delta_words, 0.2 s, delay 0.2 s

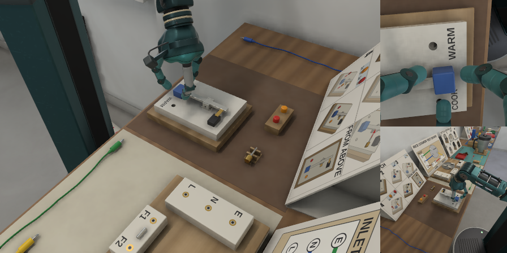R -40 518 644, -5 100 4, -33 -5 94, 44, tips 0 -31 153, 26 15 153, -26 15 152. Base. Camera 586, -3 71 70, 100 4 0

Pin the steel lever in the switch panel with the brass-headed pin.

R right 26 up 19 near 41 tipnear 1 cw 13 close 10t500504499i496498499m503498499 B500500500
